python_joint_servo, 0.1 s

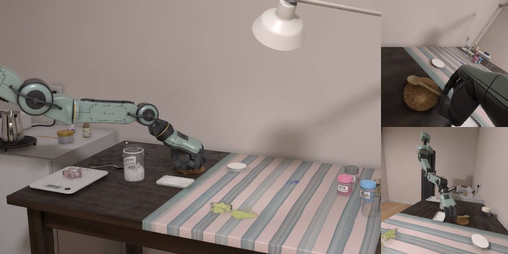R joints -42 52 32 -7 -41 26, 685 567 19, 0 21 -98, 92 39 8, 0, tips 23 44 129, 25 65 131, 8 55 76, -14 52 67. Torso joints 566. Camera 1405 -1003 600, -41 88 -24, 91 41 -1
arm.servo_j([-0.738, 0.899, 0.551, -0.118, -0.710, 0.456])
arm.gripper.move(0.000)
arm.move_thumb(0.023, 0.044, 0.129)
arm.move_index(0.025, 0.065, 0.131)
arm.move_middle(0.008, 0.055, 0.076)
arm.move_ring(-0.014, 0.052, 0.067)
torso.move(0.566)

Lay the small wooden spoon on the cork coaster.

arm.servo_j([-0.738, 0.924, 0.473, -0.125, -0.659, 0.458])
arm.move_thumb(0.023, 0.049, 0.127)
arm.move_index(0.026, 0.061, 0.129)
